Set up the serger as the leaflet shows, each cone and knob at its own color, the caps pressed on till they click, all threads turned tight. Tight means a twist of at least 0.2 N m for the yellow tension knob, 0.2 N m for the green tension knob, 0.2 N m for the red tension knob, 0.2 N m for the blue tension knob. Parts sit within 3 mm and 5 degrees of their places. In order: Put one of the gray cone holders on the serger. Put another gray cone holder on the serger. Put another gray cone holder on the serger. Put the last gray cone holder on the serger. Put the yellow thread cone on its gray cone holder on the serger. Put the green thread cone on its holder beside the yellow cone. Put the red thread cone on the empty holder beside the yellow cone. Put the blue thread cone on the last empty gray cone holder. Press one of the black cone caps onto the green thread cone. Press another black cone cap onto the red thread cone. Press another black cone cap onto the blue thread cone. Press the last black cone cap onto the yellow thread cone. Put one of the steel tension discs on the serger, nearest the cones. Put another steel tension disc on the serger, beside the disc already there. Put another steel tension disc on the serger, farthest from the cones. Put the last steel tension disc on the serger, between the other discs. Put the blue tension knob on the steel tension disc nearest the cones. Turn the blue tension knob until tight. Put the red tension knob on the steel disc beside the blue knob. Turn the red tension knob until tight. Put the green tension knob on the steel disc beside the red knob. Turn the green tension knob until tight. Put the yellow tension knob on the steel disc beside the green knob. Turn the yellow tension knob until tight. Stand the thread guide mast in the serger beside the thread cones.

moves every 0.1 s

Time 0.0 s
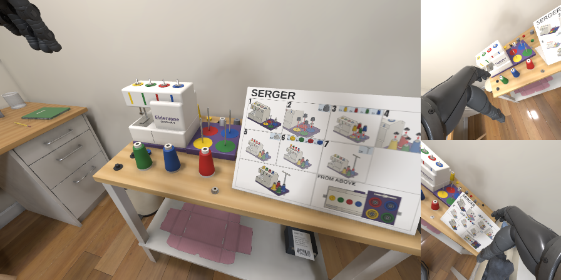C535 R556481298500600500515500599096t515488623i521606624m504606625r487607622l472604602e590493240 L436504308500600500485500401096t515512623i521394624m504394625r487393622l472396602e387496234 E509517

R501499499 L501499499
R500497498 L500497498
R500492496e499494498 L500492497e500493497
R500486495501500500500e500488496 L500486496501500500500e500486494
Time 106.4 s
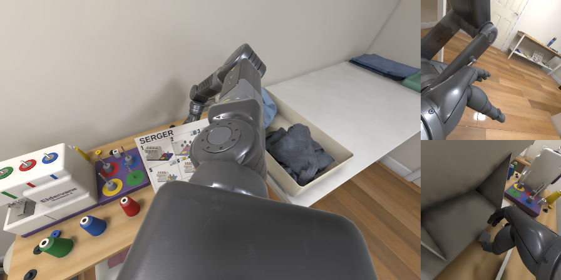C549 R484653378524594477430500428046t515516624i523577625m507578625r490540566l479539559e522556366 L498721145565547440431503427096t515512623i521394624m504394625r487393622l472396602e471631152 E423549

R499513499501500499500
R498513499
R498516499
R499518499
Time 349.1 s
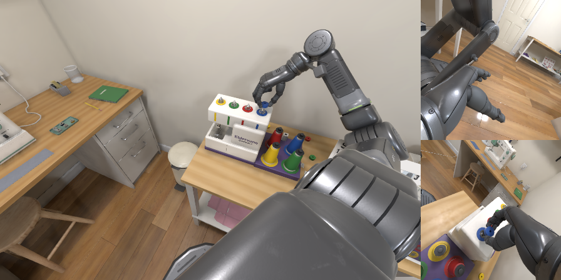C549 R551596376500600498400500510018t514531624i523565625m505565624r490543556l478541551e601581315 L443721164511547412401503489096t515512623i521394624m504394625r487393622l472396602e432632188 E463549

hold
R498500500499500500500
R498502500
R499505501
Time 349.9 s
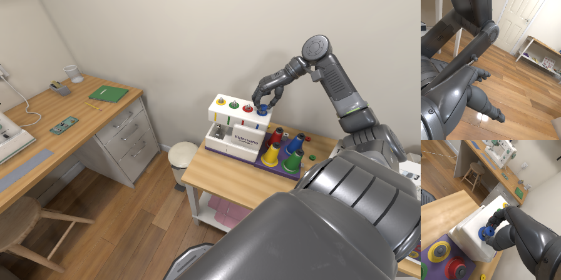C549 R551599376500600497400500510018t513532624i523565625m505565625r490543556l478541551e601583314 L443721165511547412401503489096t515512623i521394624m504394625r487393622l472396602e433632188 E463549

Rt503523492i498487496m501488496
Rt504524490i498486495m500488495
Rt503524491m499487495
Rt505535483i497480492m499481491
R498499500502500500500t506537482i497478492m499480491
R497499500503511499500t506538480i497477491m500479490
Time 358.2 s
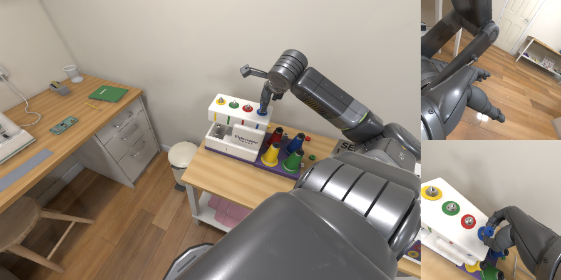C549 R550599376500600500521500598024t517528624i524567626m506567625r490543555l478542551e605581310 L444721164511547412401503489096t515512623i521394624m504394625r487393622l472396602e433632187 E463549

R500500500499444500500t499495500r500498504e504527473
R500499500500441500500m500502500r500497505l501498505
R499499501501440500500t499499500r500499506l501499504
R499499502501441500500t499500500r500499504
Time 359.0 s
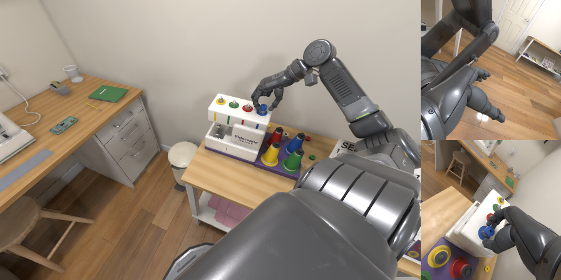C549 R551600376500600500402501520032t515523624i524570626m506570625r490540564l479539558e605579311 L443721164511547412401503489096t515512623i521394624m504394625r487393622l472396602e433632187 E463549

R498499501500448500500r500500502
R499499500500455500500e495426525
R500498500500459500500e487411524
R500498500500458500500
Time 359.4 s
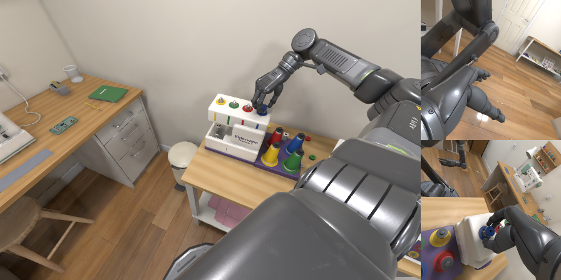C549 R551600376501600500410501457032t515523624i524570626m506570625r490540566l479539559e602551321 L443721164511547412401503489096t515512623i521394624m504394625r487393622l472396602e432632187 E463549

R497499501500455501500
R496499501500450501500
R496500501500445501500
R497499501500453500500
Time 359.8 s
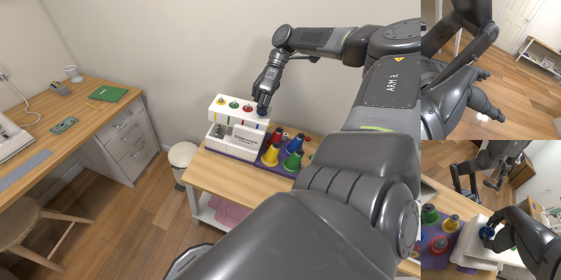C549 R551600377500600500455500411032t515523624i524570626m506571625r490540566l479539559e586533333 L443721164511547412401503489096t515512623i521394624m504394625r487393622l472396602e433632187 E463549

R497499500500474500500
R498499500500492500500
R500499499
hold
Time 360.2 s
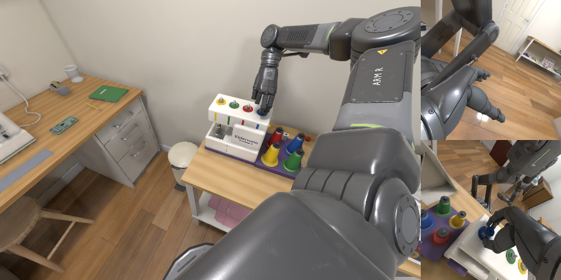C549 R551600377500600500477500403032t515523624i524570626m506571625r490540566l479539559e581531335 L444721164511547412401503489096t515512623i521394624m504394625r487393622l472396602e433632187 E463549

Rt500502500i500496500m500497500
R498499500500501500500t500504500i500493500m500495500
R498499499500502500500t500504500m500495500
R499499499500503500500t500504500i500495499m500495500
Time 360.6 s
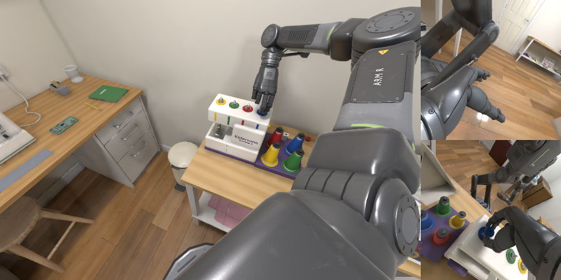C549 R551600376500600500476500403024t515526624i524565626m506566626r490540566l479539559e582532335 L444721164511547412401503489096t515512623i521394624m504394625r487393622l472396602e433632187 E463549

R499499500500503500500t500504500i500498499m500495500
R499500500500503500500t499500500i500497499m500499499
R499500500500507500500t501516495i499490497m500492496r500500498l500501499
R499500500500525500500t504531487i497482494m499484492r500500497l500500498
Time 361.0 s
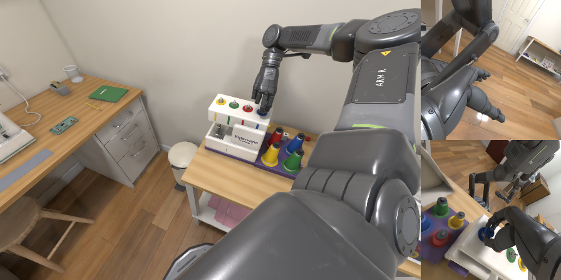C549 R551600376500600500471500404021t515528624i524563625m506565625r490540566l479539559e583532335 L444721164511547412401503489096t515512623i521394624m504394625r487393622l472396602e433632187 E463549

R500499501500545499500t506541479i496478491m499479490l501500497
R501499500500555500500t506539480r500500497l501500497
R501499499500555500500t506539481i496477491m498479490r500500497
R499499499500552500500t507537482r500500497l500500498e542583464
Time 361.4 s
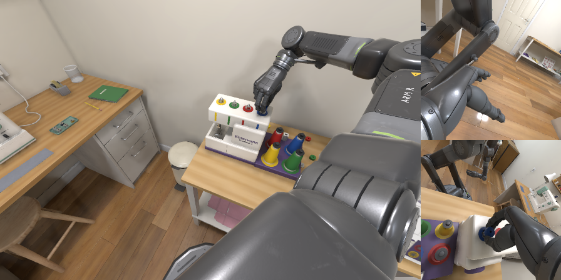C549 R551600376500600500419500441018t513531623i523563625m506565625r491540562l479539556e598543325 L444721164511547412401503489096t515512623i521394624m504394625r487393622l472396602e433632187 E463549

R497500500500551500500t507534484i498478492m499480491r500500497l500500498e526594468
R498500501501553500500t505530487i500480493m503485493l500501498
R499499501500557499500t502527489i500482493m503488494r500501497l500501498
R500499500500560499500t500524491i498485495m501489495l500501498e507547466
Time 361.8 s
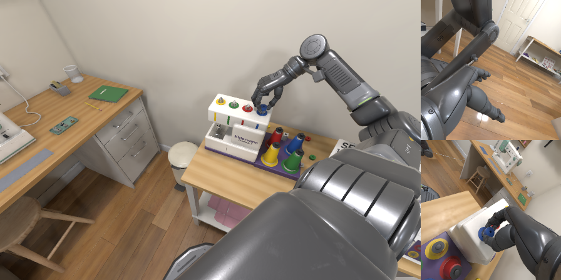C549 R550600376500600500400500509017t517530624i524562626m505563625r491540559l479540553e605575312 L443721164511547412401503489096t515512623i521394624m504394625r487393622l472396602e433632187 E463549

R500499500500562499500t500521493i498487496m501490496
R500500500500562500500t500519494i497488496r499501499l500501499
R499500500500561500500t500517495
R499500500500561499500m500489496r499501499l500501499
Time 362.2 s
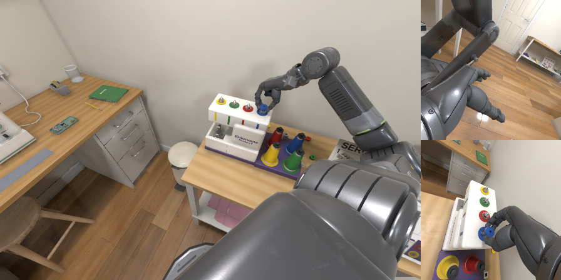C549 R551600376499600500439500579019t516530624i525563626m506564625r490541557l478541551e608585302 L444721165511547412401503489096t515512623i521394624m504394625r487393622l472396602e433632187 E463549

R499500500500562499500t501519493i497487495m500489495r500501499
R499500499500560499500t502521493i497486495m499488495e500475519
R499500499500557499500t502524491i497484494m499486494r500501499e500459528
R499500500499551499500t503527489i497483493m499485493
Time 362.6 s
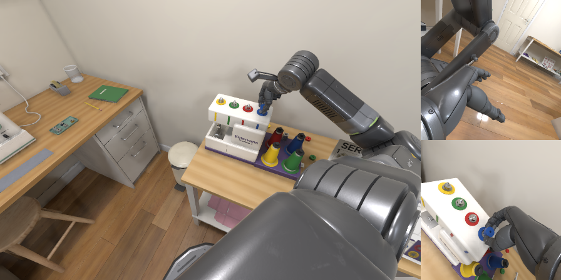C549 R550600376499600501514499599018t515530624i524563626m506564625r490542556l478542551e608578307 L444721164511547412401503489096t515512623i521394624m504394625r487393622l472396602e433632187 E463549

R500499499499535499500t503528488i497482493m500484493
hold
R500499499499504499500t503530488m499484493
Rt503529488
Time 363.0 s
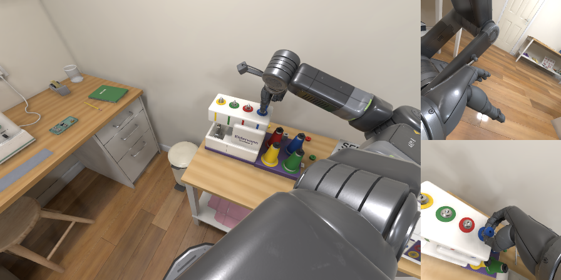C549 R550600376499600501544499590018t516530624i525562625m507564625r490543556l478542551e606568313 L444721164511547412401503489096t515512623i521394624m504394625r487393622l472396602e433632187 E463549

Rt503528489i496483494m498485494
Rt501516495i497491497m500492497
R500499499499498499500t500501500i500499500m501499500
R500499498499497499500t500499500i500501500m501501500
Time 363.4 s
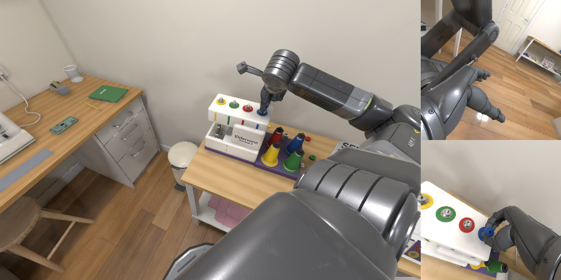C549 R550600376499600501543499590019t516529624i525563626m506564625r490543556l478542551e606568314 L444721164511547412401503489096t515512623i521394624m504394625r487393622l472396602e433632187 E463549

R499499498499497499500t499499500i500501500m501502500
R499500499499488499500t499498499i500501499m500502499
R499500500499469499500i500501499m500502499
R499500500499452500500t499495500i499505499m500505499r500498502l500499501e506539469
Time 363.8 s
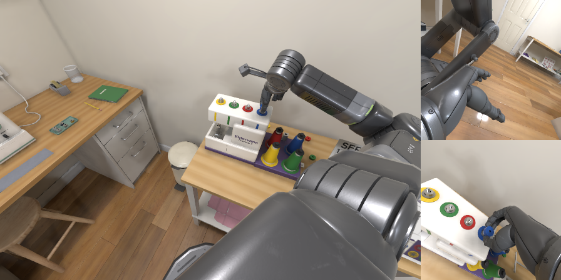C549 R550600376500600500526500597025t516527623i526566625m507567625r490543556l478542551e607574310 L444721164511547412401503489096t515512623i521394624m504394625r487393622l472396602e433632187 E463549

R500500500500444500500i499506500m500505500r500498506l500498505
R500499500500443500500i498504500m500503500r500499505l500499504
R500500501501443499500i499500500m500500501r500500503l500500504
R499499502501443499500i499499500r500500502l501499504
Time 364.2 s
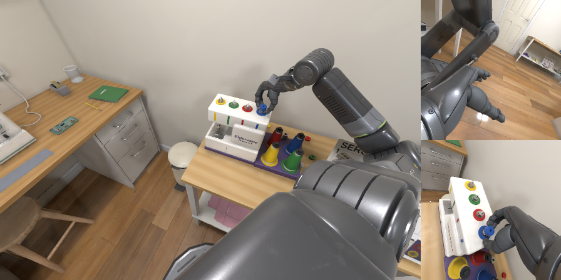C549 R551600376500600499452501588033t515523624i524571625m507571625r490541561l478540555e608584302 L443721165511547412401502489096t515512623i521394624m504394625r487393622l472396602e432632188 E463549

R499500501500443500500r500500502
R499499501500443500500r500500502l501499503
R499499501500443500500r500500502
R498499501500443500500r500500502
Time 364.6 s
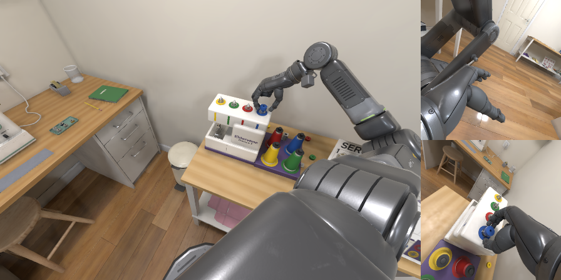C549 R551600376501600500405501530033t515523624i524570625m507571626r490541564l479539559e607578308 L443721165511547412401503489096t515512623i521394624m504394625r487393622l472396602e432632188 E463549

R498499501500443500500r500500502e492445534
R498499501500443501500r500500502
R500498500500443500500
R500497501500443500500e461418537
